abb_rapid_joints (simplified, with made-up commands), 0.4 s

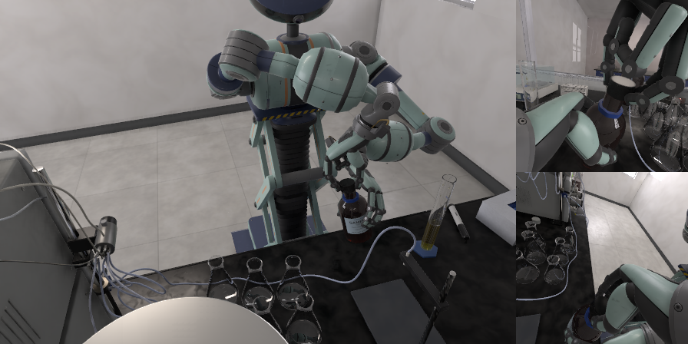R joints 123 2 -120 77 -54 98 8, 526 -22 1056, 22 13 -97, -54 -81 -24, 28, tips 14 21 124, 24 64 125, 6 65 125, -10 43 56. L joints 56 30 -73 125 3 -86 118, 540 0 957, 45 -52 -73, -87 -44 -22, 61, tips 16 -11 125, 20 -86 127, 3 -87 126, -13 -87 121. Torso joints 378. Camera 1117 -346 1594, -79 15 -60, 23 97 -6
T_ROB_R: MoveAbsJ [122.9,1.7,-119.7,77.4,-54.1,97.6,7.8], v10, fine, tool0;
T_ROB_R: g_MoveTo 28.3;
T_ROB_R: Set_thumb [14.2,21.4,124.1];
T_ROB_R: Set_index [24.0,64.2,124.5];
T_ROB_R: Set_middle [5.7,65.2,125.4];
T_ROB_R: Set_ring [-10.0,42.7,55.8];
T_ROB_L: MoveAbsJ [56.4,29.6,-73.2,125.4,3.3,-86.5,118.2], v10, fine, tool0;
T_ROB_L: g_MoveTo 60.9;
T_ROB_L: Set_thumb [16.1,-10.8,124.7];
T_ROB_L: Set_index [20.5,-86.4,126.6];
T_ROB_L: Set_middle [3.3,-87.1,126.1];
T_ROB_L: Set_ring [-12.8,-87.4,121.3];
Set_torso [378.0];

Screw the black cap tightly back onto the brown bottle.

T_ROB_R: MoveAbsJ [123.1,1.5,-119.8,77.4,-54.0,97.8,8.0], v10, fine, tool0;
T_ROB_R: g_MoveTo 13.0;
T_ROB_R: Set_thumb [14.8,36.2,121.2];
T_ROB_R: Set_index [22.8,56.7,122.1];
T_ROB_R: Set_middle [5.7,59.9,123.7];
T_ROB_R: Set_ring [-10.0,42.4,55.8];
T_ROB_L: MoveAbsJ [56.5,29.7,-73.2,125.6,3.5,-86.7,118.0], v10, fine, tool0;
T_ROB_L: g_MoveTo 46.4;
T_ROB_L: Set_thumb [18.1,-54.8,111.7];
T_ROB_L: Set_index [20.6,-70.0,126.0];
T_ROB_L: Set_middle [4.7,-65.3,122.1];
T_ROB_L: Set_ring [-12.4,-83.0,121.4];
